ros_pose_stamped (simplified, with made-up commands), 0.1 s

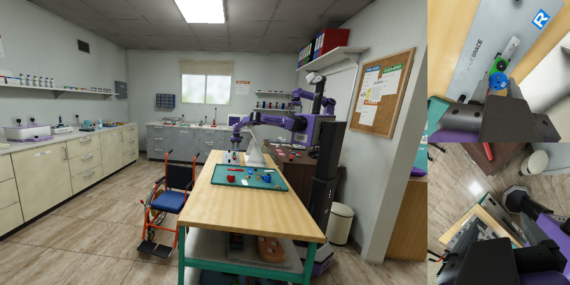R 361 -200 461, 0 0 -100, -94 -35 0, 94. L 551 389 95, -1 0 -100, -30 -95 0, 41. Base. Camera -720 1503 523, 81 -55 -22, -55 -83 5
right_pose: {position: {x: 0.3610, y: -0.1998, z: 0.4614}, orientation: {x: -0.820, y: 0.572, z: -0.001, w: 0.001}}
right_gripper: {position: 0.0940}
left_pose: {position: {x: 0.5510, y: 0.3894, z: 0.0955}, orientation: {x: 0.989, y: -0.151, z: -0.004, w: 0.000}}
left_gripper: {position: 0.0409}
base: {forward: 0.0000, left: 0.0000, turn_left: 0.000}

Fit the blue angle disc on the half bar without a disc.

right_pose: {position: {x: 0.3609, y: -0.1999, z: 0.4615}, orientation: {x: -0.820, y: 0.572, z: 0.000, w: 0.001}}
left_pose: {position: {x: 0.6066, y: 0.3504, z: 0.0903}, orientation: {x: 0.982, y: -0.190, z: 0.001, w: 0.003}}
left_gripper: {position: 0.0311}
